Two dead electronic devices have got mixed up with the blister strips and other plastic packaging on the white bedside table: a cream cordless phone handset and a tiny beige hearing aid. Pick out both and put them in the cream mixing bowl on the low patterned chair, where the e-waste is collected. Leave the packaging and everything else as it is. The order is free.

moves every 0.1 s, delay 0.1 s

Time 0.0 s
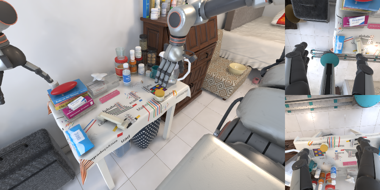C541 R536585383500600500426500433126t500425645i523574647m500574647r477574647e595497333 L400573347500600500574500567126t500576645i523426647m500426647r477426647e401521261

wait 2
R498500500500500502500
R496499499499499505500e506503498
R493498499499498509500e509505497
R490496499499497512500e513508496
R488495500499496515500e516511496
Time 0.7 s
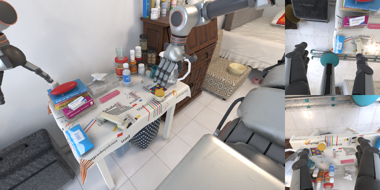C541 R533584383492600499427494432126t500425645i523574647m500574647r477574647e597498332 L400573347500600500574500567126t500576645i523426647m500426647r477426647e401521261

R485493501500496518500e519515495
R482490502501496521500e522518495
R479486504502496524500e523522495
R477482506504496527500e523525496
R477479510505496529500e523530497
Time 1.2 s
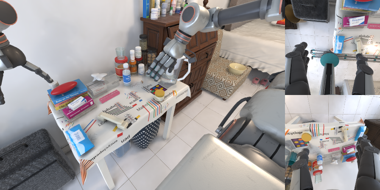C541 R523579384457590498439470426126t500425645i523574647m500574647r477574647e608507330 L400573347500600500574500567126t500576645i523426647m500426647r477426647e401521261

R477475514507497530500e521533499
R478472517509499530500e519536500
R479470521510502530500e517539502
R481470524511504530500e512542506
R482472527511505528500e507543509
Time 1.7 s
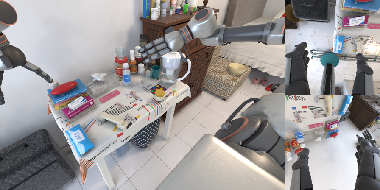C541 R510563392416553506465454419126t500425645i523574647m500574647r477574647e619525330 L400573347500600500574500567126t500576645i523426647m500426647r477426647e401521261

R482476529510507526500e500541513
R480481531509509522500
R476487529507510518500
R471493526506509514500
R465499522505508508500
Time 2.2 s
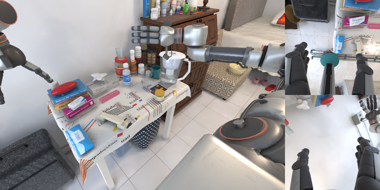C541 R499550409403509524475455414126t500425645i523574647m500574647r477574647e618548337 L400573347500600500574500567126t500576645i523426647m500426647r477426647e401521261

R458505516503506503500
R451509507503503498500e469514527 Le500500501
R447511499503501493500
R442515491503498488500e462498527
R446523489499497484500
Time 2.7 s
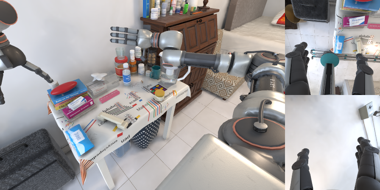C541 R475554415405504531470461413126t500425645i523574647m500574647r477574647e602558352 L400573347500600500574500567126t500576645i523426647m500426647r477426647e401521261

R456531489494498481500
R469536493491500478500e467482517 Le500501500
R479537495489501476500e470476513
R488534494489502475500e472472510
R496529492491502474500e474470507
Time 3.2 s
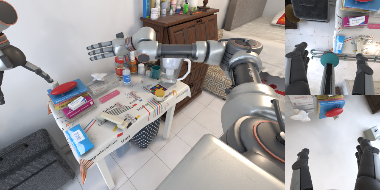C541 R453572411413541525459464416126t500425645i523574647m500574647r477574647e583550362 L400573347500600500574500567126t500576645i523426647m500426647r477426647e401521261

R504523491493501475500e477469504
R510517491493501476500e479468501
R515512492494502477500e481469499
R518507493495502479500e484470497
R519503493496501482500e487472496
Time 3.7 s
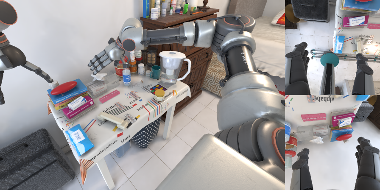C541 R457585406441579519442476422126t500425645i523574647m500574647r477574647e572533364 L400573347500600500574500567126t500576645i523426647m500426647r477426647e401521261

R520500494496501484500e489475495
R519497496497502486500e490478495
R516496497497502488500e492482495
R514497497498501490500e493486496
R510497498499501493500e495489496
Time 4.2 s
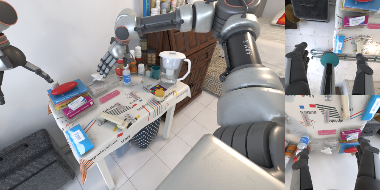C541 R468585403467593514435488425126t500425645i523574647m500574647r477574647e567521361 L400573347500600500574500567126t500576645i523426647m500426647r477426647e401521261

R507497499499501496500e497492497
hold
hold
hold
B500496502
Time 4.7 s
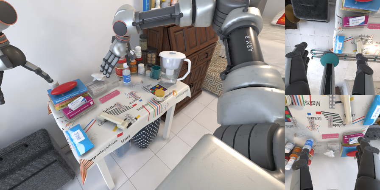C541 R472584402473595513433492426126t500425645i523574647m500574647r477574647e565517360 L400573347500600500574500567126t500576645i523426647m500426647r477426647e401521261

B500486507
B500472514
B500459521
B499449526
B497443529
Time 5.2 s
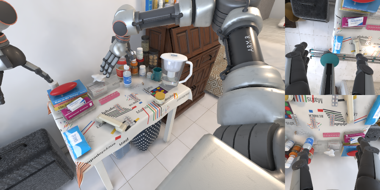C541 R472584402474595514433492426126t500425645i523574647m500574647r477574647e566517361 L400573347500600500574500567126t500576645i523426647m500426647r477426647e402521262

B496442530
B496446528
B495454524
B495466518
B497479511
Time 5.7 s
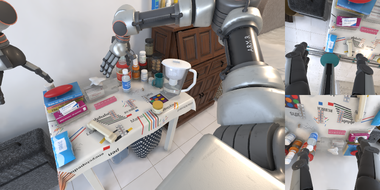C541 R472584402473595513433491426126t500425645i523574647m500574647r477574647e565517360 L400573347500600500574500567126t500576645i523426647m500426647r477426647e401521261

hold
hold
hold
hold
hold
